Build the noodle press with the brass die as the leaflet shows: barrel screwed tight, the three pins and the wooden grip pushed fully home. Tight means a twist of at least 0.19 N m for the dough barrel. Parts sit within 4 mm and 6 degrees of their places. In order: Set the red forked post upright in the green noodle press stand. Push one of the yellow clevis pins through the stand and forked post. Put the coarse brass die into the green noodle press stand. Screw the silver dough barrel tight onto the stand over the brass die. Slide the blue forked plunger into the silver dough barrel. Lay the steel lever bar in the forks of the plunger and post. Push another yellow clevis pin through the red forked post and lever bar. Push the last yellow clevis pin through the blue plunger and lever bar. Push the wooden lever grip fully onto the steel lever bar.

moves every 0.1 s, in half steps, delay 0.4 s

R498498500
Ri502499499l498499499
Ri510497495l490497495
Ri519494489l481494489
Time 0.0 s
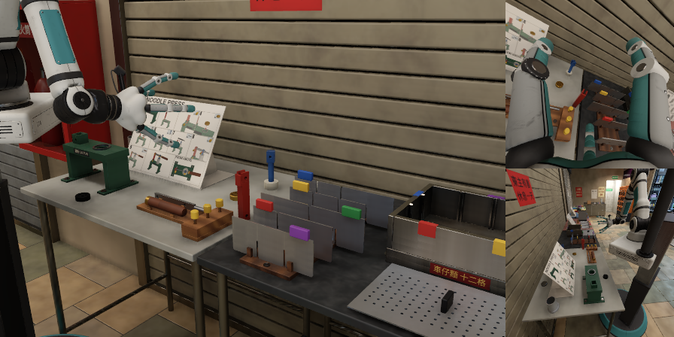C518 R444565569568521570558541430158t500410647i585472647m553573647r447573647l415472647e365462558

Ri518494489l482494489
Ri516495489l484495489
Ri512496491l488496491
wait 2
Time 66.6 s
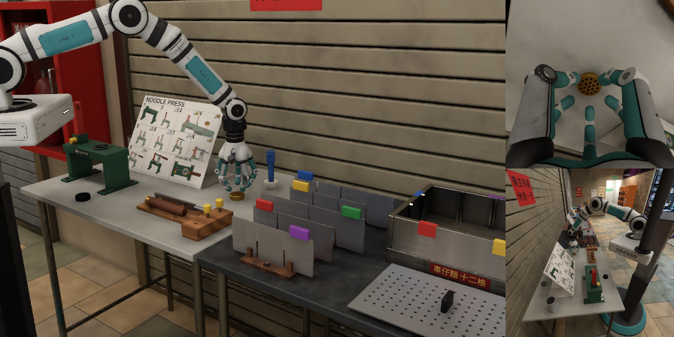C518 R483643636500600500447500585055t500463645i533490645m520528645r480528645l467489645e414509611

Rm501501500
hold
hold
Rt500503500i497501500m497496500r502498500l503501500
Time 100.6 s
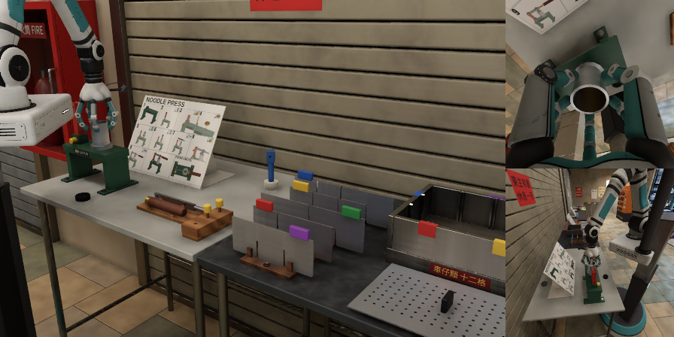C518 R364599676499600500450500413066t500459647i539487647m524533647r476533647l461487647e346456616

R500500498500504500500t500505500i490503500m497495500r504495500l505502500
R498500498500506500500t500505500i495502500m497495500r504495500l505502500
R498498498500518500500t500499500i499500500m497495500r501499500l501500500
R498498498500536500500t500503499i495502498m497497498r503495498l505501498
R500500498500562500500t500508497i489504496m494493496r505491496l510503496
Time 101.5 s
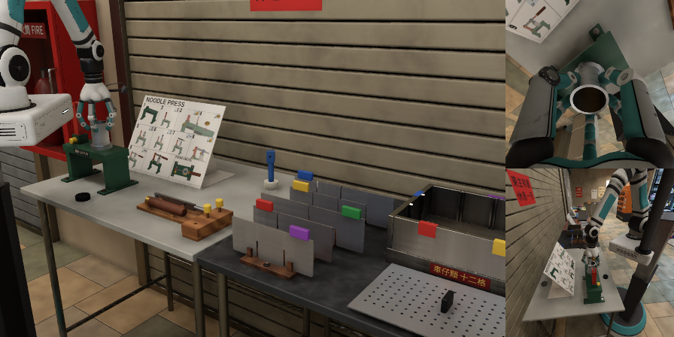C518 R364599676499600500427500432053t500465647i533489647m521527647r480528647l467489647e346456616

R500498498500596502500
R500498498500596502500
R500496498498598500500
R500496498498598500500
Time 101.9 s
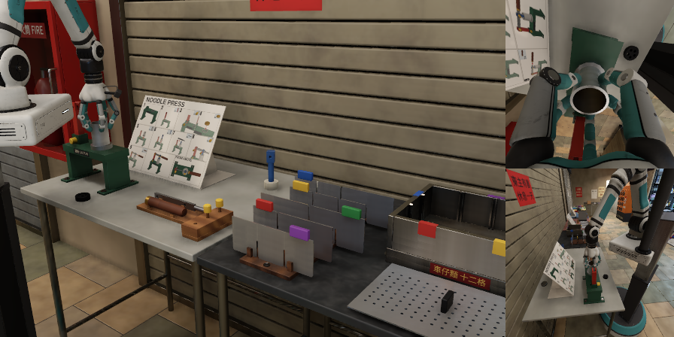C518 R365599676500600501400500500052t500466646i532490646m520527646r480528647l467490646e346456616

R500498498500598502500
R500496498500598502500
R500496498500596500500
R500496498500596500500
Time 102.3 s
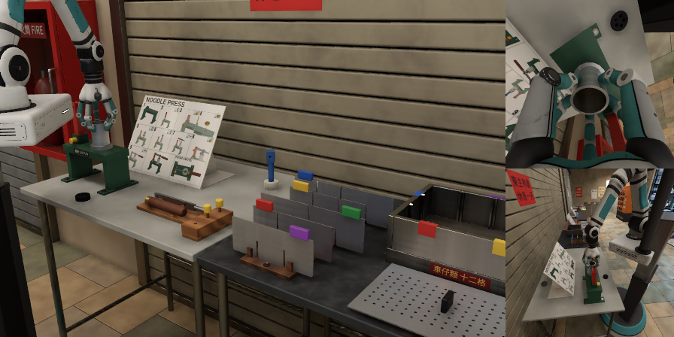C518 R364599676500600500426500568052t500466647i532490647m520527646r480528647l467490646e346456616

R500496498500598500500
R500496498500598502500
R500496498500596502500i485503494
R500496498500596500500
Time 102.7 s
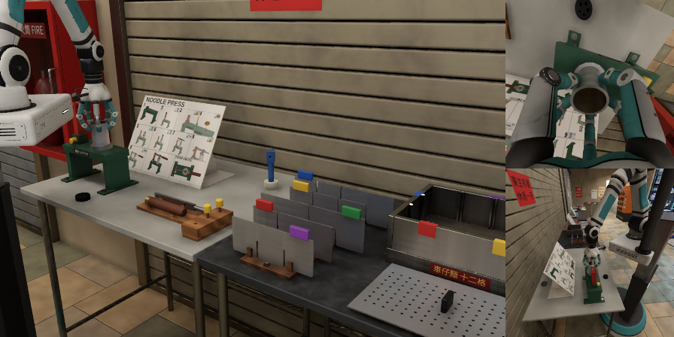C518 R364599676500600500501500600052t500466647i533490647m520527646r480528647l467490646e346456616

R500496498500594500500
R501496496500580500500
R501496496500564500500
R498496498502556500500
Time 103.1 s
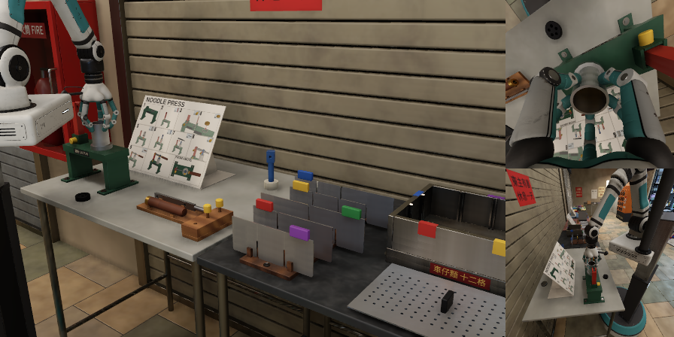C518 R365599676500600500562500579052t500466647i532489647m520527646r480528647l467490646e346456616

R498496498502554500500
R500496498500554502500
R500496498500554502500
R498496498500554500500
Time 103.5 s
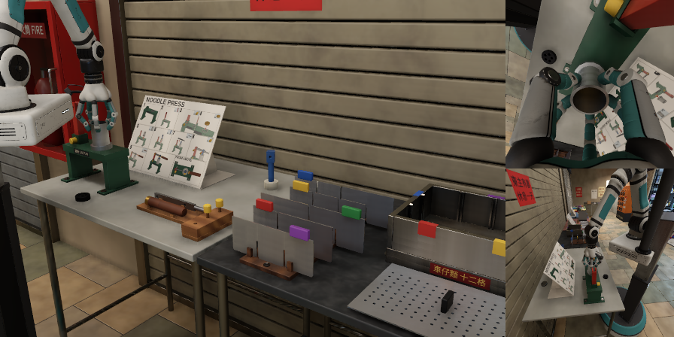C518 R365599676500600500593500536052t500466647i532489647m520527646r480528647l467490646e346456616

R498496498500554500500m491491495r506487495l514501495
R500496498500554500500
R500496498500554500500i486507494m489492495r504485494l515498495
R498496498500556500500
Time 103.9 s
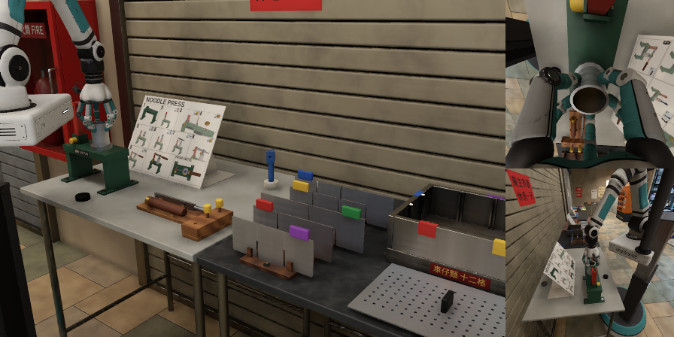C518 R365599676499600500600501491052t500466647i532487647m522526646r482529647l467492646e346456616

R498496498500554500500i487510494m488493496r503485495l516496495
R498496498500542500500i488512495m487494496r501484495l516495495
R499496496500528500500i490513495m486495496r498481495
R498498498500496500500i491514495m484496495r498480494l516498495
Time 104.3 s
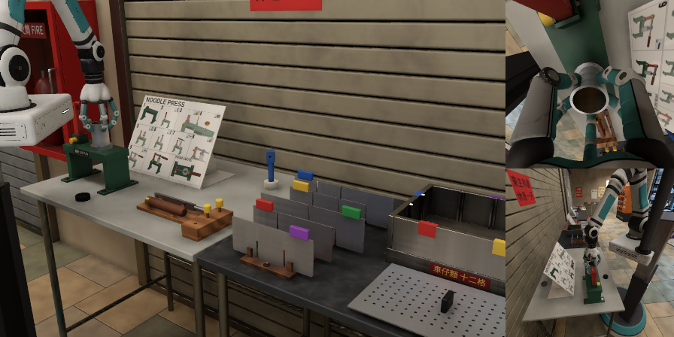C518 R365599676499600500590501456052t500466647i531485646m522525646r484529646l466493646e346456616

hold
Rt500510496i490514495m488491495r505484494
hold
Rm491490495r506485494l515501495
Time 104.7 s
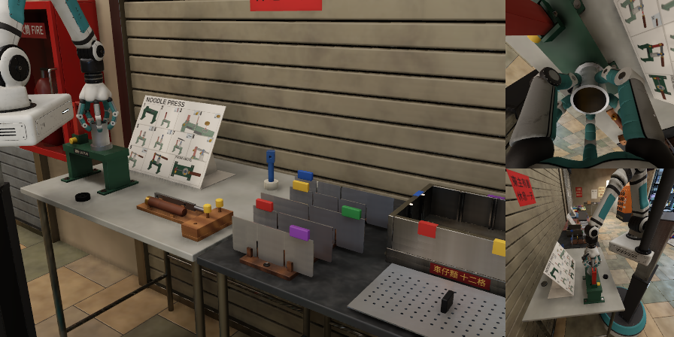C518 R364599676499600500583501444053t500466647i530486646m520527647r479528647l468489646e346456616

Ri490507497r506486494l513501497
Rt500502500i499504500m496496499r502492498l503498500
Rt500486504i529494505m508512504r493507503l480492506
Rt500467505i558485498m524532504r479529504l441481497
R500500498t500451501i575476482m530539501r475538502l430480487
Rt500462498i556481479m522528498r479533499l443484479
Rt500477495m514518495r487520495l474493486
Rt500490497i512496491m507510497r492512496l487496491
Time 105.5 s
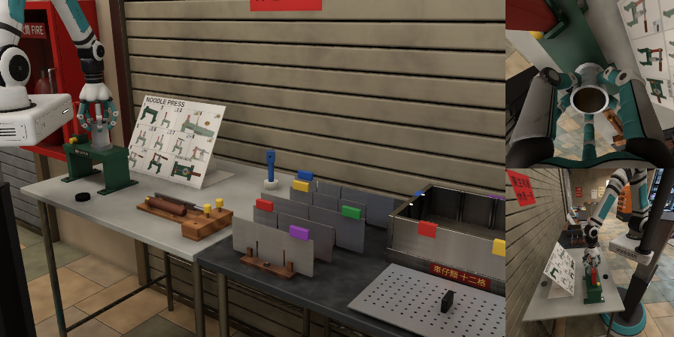C518 R364599676499600500584501445063t500459649i544486650m522533649r475529648l459484651e346456616

Rt500494498m505506498l492498493
Rt500495499
Rt500502499m500500499r500500499
R498486498t500510500m497497500r502497500
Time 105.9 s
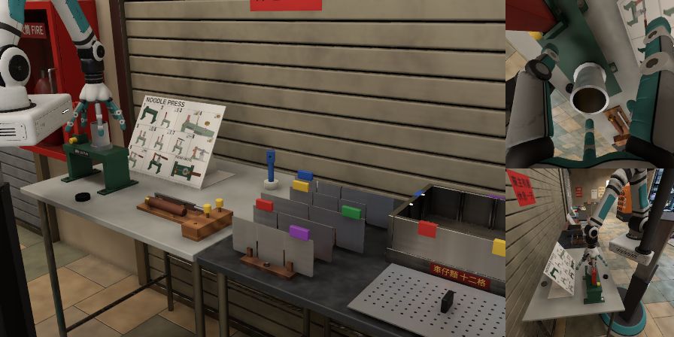C518 R365599676499600500583501445153t500414648i610464632m550568648r451567649l394465635e346456616

R500472498t500513500m495494500r504494500
R508456499500498498500t500511500m494492500r506492500
R520446501501496496500t500508499m494491499r506491499
R548448502502488490500t500506499m494492499r506492499
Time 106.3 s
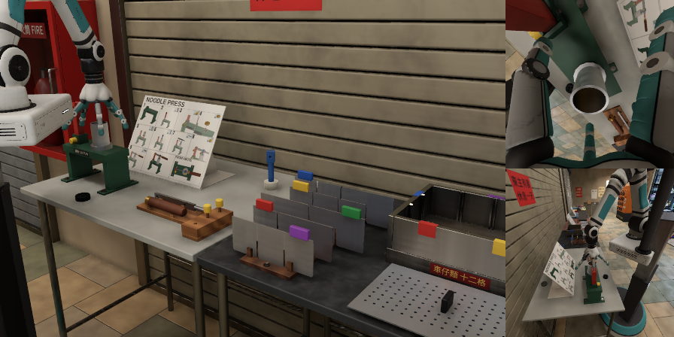C518 R364598676499600500583501445158t500414647i613463629m552571647r449571647l388464629e346456615

R578458505501480482500t500504500m494492500r506492500
R601466504498476477500t500504500m494492500r506492500
R611472502496474475500t500505500m494491500r507491500
R616476497494472475500t500507500m493491500r507490500
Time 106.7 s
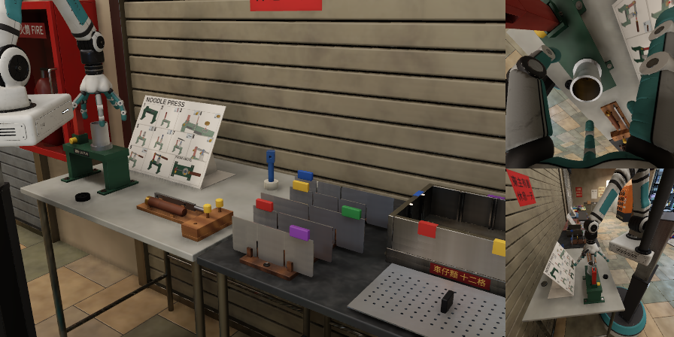C518 R370588677503600501586498449133t500426646i613463629m544561647r456560647l388464629e344453608

R617478493492472474500t500508500m493491500r507490500
R615478491488472474500t500508500m493490500r507490500
R614480486486470473500t500508500m493490500r507491500
R614482484482470475500t500508500m493490500r507491500
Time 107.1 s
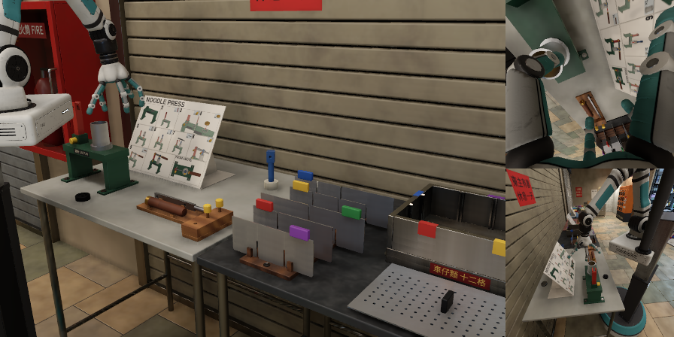C518 R395581678520598501592481467112t500432646i613463629m537551647r464550646l388464629e348453608

R616482483480470474500t500508500m493490500r507490500
R615486478478470474500t500509500m493490500r507490500
R614488474474468475500t500510500m497495500r503496500
R614490472471466477500t500511500m497496500r503496500
